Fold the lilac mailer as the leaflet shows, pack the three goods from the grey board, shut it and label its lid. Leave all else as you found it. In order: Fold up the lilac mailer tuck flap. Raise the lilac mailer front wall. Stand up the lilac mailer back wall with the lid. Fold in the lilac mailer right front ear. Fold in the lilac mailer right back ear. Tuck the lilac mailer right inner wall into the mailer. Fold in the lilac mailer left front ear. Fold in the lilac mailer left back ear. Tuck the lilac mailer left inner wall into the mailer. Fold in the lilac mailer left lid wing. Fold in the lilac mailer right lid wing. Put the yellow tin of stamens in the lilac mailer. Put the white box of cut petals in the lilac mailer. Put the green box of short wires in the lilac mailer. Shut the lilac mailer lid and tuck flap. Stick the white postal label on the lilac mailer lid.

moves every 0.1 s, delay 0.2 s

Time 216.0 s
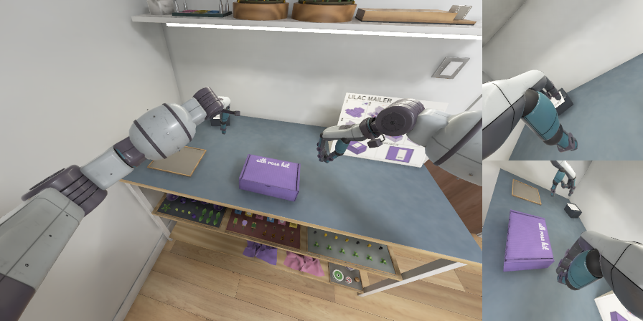C545 R580615368500600500437500578000t521552653i530566655m505565654e663558255 L480613434502594533491533406062t521499654i521388654m508446593e395590312 E500545

L488501538506496499500t500495500i500505500
L488500538507496500500t500497500i500504500e517496509
L488501538507495500500t500496500i500504500e519494510
L488500539506495499500t500497500i500504500e521495511
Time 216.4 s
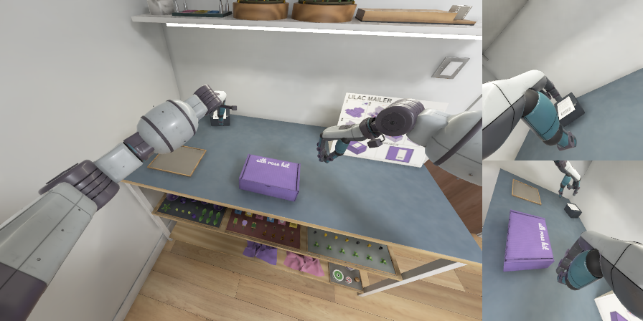C545 R580615368500600500437500578000t521552653i530566655m505565654e663558255 L476614449501592539495539408056t522496654i522392654m508446593e401590315 E500545

L489502537506496499500t500495500i500505500e522497511
Ri500497499 L491504528507497500500t500493500i500504500e517501506
L493505519509498500500t500491500i500505500
L495510508510498501500t500497500i500505500m500500499
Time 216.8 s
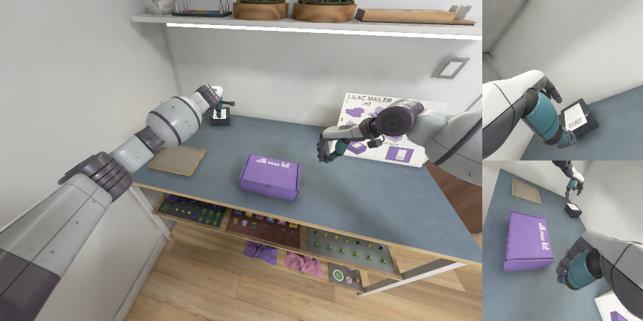C545 R580616368500600500437500578000t521552653i530566655m505564654e662558255 L470614466499589546502546411049t522491654i522398654m508446593e410587320 E500545

L498513499511499501500t500490499i501514499m500500496
L499514494512499500500t500500499i500502500m500499500
L500516491512499500500t500497500i500502500m500500501
L501517489512500501500t500497500i500499500
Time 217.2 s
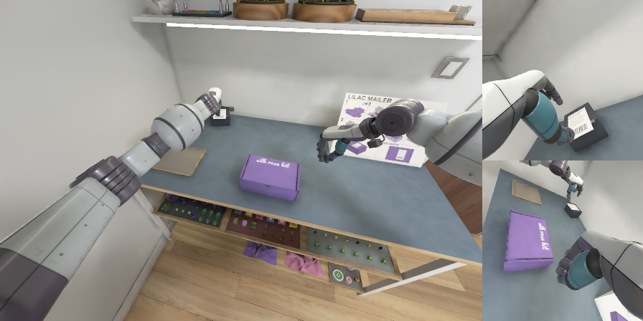C545 R580616368500600500437500578000t521552653i530566655m505564654e663558255 L468618470497581559504559419034t522482653i522408654m509446591e412595316 E500545

L501516489512500501500i500504500
L501517490512500501500t500495500
L502517492512500501500t500495500i500504500e507525484
L501517495511500501500i500504500
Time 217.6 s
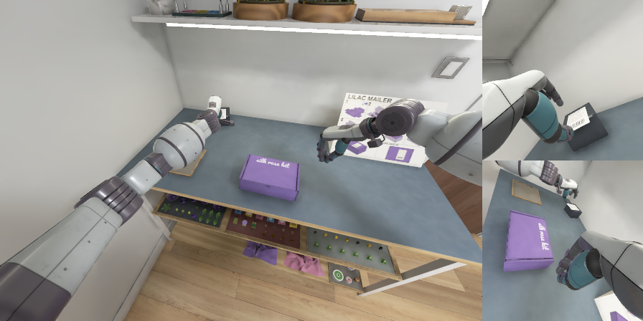C545 R580615368500600500437500578000t521552653i530566655m505564654e663558255 L468624467497570571504571430031t521478653i522409654m509446593e413608309 E500545

L500516497510500501500t500495500i500504500
L500518499510500500500
L501517501510500500500t500496500i501504500
L500513501508500501500t500496500
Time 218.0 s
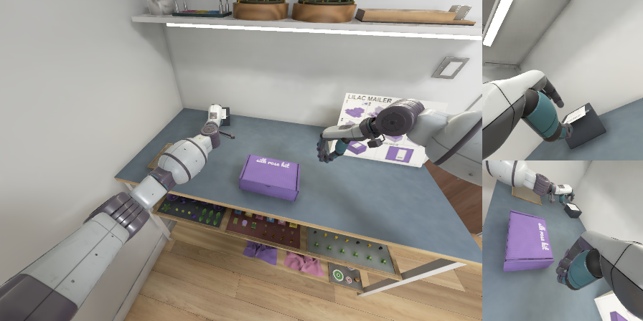C545 R580615368500600500437500578000t521552653i530566655m505564654e663558255 L468630465496560580503580440024t522474653i522413654m509446593e416614305 E500545

L501509500505500501500t500496500i501503500
L500505500503499500500t500496500i500502500
L500502500t500496499i500504499m500500499
Lt501486497i502513497m500500497
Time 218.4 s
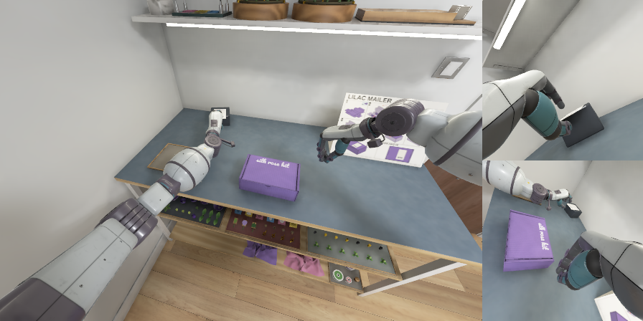C545 R580616368500600500437500578000t521552653i530566655m505564654e662558255 L468636466496551586502586449018t522470653i523416654m509446593e420618303 E500545

Lt500499500i500500501m500500501
Ri500498499 L500500501t500494499i500504499m500500499
L500501505t499504501i499496501m500500502
L500501510t499504501i499496501
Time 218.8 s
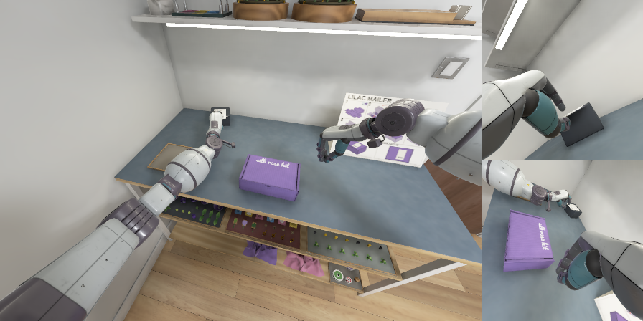C545 R580616368500600500437500578000t521552653i530566655m505564654e663558255 L468636466495550587503587450005t522460652i524425653m509446591e421618303 E500545

L501502517
L501502522
L500502520
L500502514
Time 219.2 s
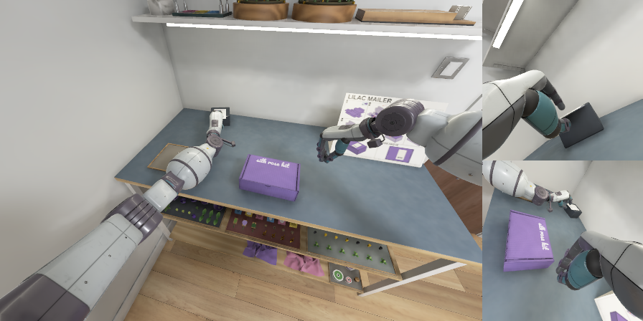C545 R580615368500600500437500578000t521552653i530566655m505564654e663558255 L468637470495550587503587450012t521465653i523419655m509446593e425615307 E500545

hold
hold
L500500500
Lt500498500i500503500
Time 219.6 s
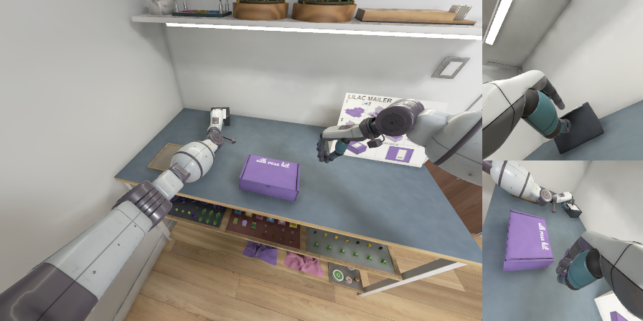C545 R580616368500600500437500578000t521552653i530566655m505564654e662558255 L468637476495550587503587450013t521466653i523418655m509446593e431609312 E500545

Lt500494500i500506500
Li501506500
Lt500495500i501506500
Ri499497499 Lt500496500i501506500
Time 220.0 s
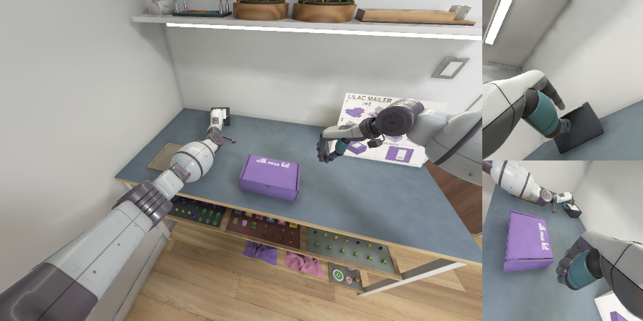C545 R580616368500600500437500578000t521552653i530566655m505564654e662558255 L468638476495550587503587450008t521463653i523422655m509446593e431609312 E500545

Lt500496500i501506500
Lt500496500i501506500
Ri500498499 Lt500496500i501506500
Lt500496500i500506500
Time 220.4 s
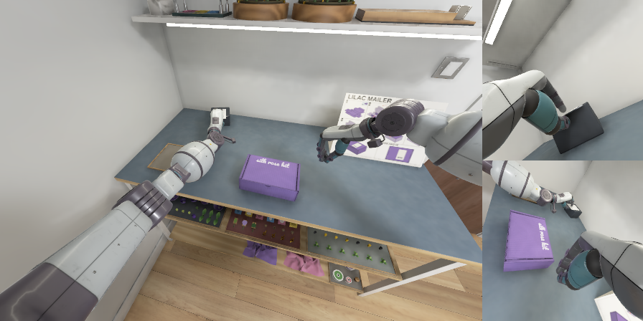C545 R580615368500600500437500578000t521552653i530566655m505564654e663558255 L468637476495550587503587450000t521457653i524429655m509446593e431609312 E500545

Lt500495500i500504500
Lt501495498i501507497
Lt502484494i504518493m500500497
Lt503474489i506529486m500501496
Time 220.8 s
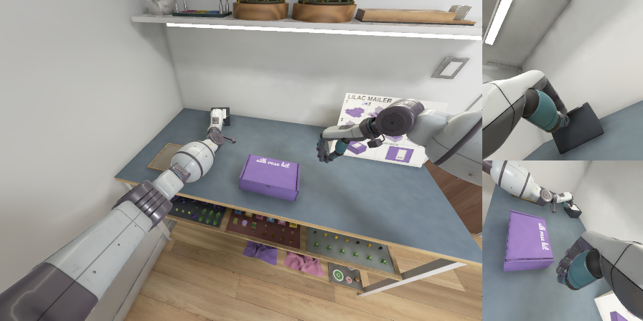C545 R580615368500600500437500578000t521552653i530566654m505564654e662558255 L468637476495550587503587450000t521454654i525433656m509446593e431609312 E500545

Lt503473488i506532484
Li505533484m500500496
Lt503475489m500500496
Li506531485m500500496
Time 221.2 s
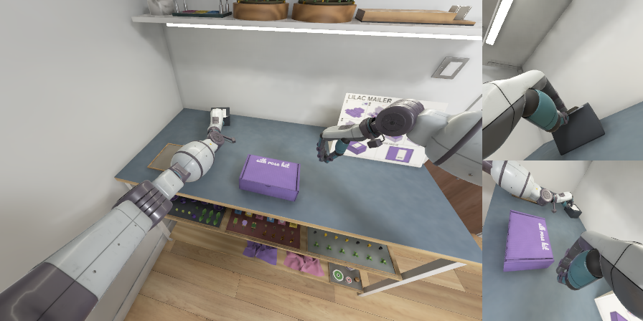C545 R580616368500600500437500578000t521552653i530566654m505564654e663558255 L468637477495549587503587451000t522450652i525434655m509447589e431609313 E500545

Lm500500496
Lm500500496
L500502499
L500497499i506532484m500500497
